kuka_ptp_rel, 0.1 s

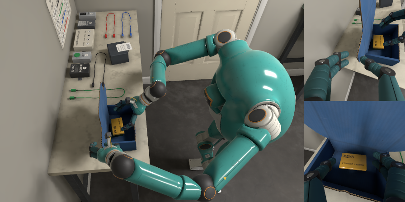R joints 81 26 -53 101 23 -90 149, 592 40 107, 75 12 -65, 25 -96 10, 89, tips 0 -54 146, 12 52 147, -12 52 147. L joints 71 51 -13 72 88 -81 31, 663 222 191, 39 -67 -63, -92 -28 -28, 26, tips 0 22 145, 12 -21 147, -12 -21 147. Torso joints 448. Base. Camera 520 691 1047, -7 -62 -78, -100 10 1

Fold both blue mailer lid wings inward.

R: PTP_REL {A1 -0.71, A2 3.23, A3 1.16, A4 2.43, A5 2.50, A6 2.29, A7 -3.44}
R: GRIP(73.5)
R: SET_thumb({thumb_x 0.0, thumb_y 1.7, thumb_z 0.0})
R: SET_index({index_x 0.0, index_y -4.0, index_z 0.0})
R: SET_middle({middle_x 0.0, middle_y -4.2, middle_z 0.0})
